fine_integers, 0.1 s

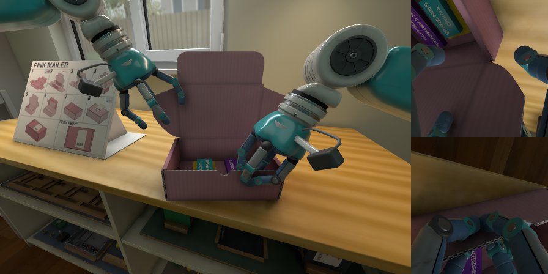R 394 -78 56, -1 46 -89, 70 64 32, 1, tips 0 -7 122, 7 0 123, 0 8 123, -8 0 122. L 504 97 150, 20 -43 -88, -29 83 -48, 85, tips 0 50 123, 49 0 123, 0 -49 123, -49 0 123. Base. Head 0 24. Camera 170 0 238, 91 0 -41, 0 -100 0
39363,-7798,5586,-10884,-26700,-6479,104,0,-659,12191,673,0,12299,0,785,12269,-801,0,12214,50379,9715,15039,-5136,28840,-7204,8539,0,4952,12322,4924,0,12308,0,-4927,12297,-4916,0,12332,0,0,0,-12,4180

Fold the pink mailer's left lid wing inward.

39299,-7799,4379,-10912,-26680,-6338,57,0,2202,9587,-3227,0,7851,0,-3204,7912,3076,0,8067,49768,8995,15182,-8375,28212,-6875,8558,0,4977,12322,4959,0,12307,0,-4961,12297,-4949,0,12332,2,0,1,-16,4180
